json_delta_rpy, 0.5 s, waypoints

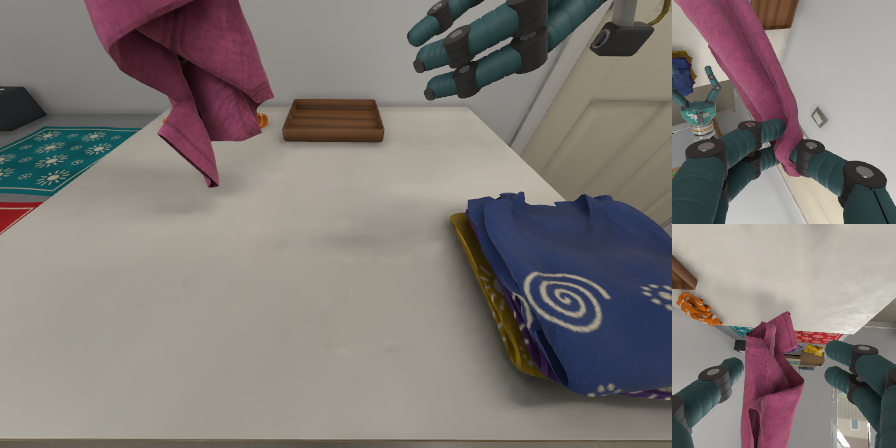R 430 -79 1011, 14 82 -56, -99 7 -15, 65, tips 0 -41 146, 12 41 147, -12 41 146. L 460 147 1346, 53 -60 -60, 82 19 53, 0, tips 0 6 143, 12 -7 146, -12 -7 145. Base. Head 0 45. Camera 190 0 1048, 71 0 -71, 0 -100 0

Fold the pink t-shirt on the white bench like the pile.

{"right": {"position": {"x": 0.8, "y": 0.1, "z": 1.2}, "thumb": {"thumb_x": 0.0, "thumb_y": 0.1, "thumb_z": 0.1}, "index": {"index_x": 0.0, "index_y": 0.4, "index_z": 0.0}, "middle": {"middle_x": 0.0, "middle_y": 0.5, "middle_z": 0.0}}, "left": {"position": {"x": 0.6, "y": -0.1, "z": -0.9}, "thumb": {"thumb_x": 0.0, "thumb_y": -11.4, "thumb_z": -5.9}, "index": {"index_x": 0.0, "index_y": 10.1, "index_z": -4.5}, "middle": {"middle_x": 0.0, "middle_y": 8.5, "middle_z": -3.8}}, "base": {"forward": 0.0, "left": -0.2, "turn_left": 0.0}}
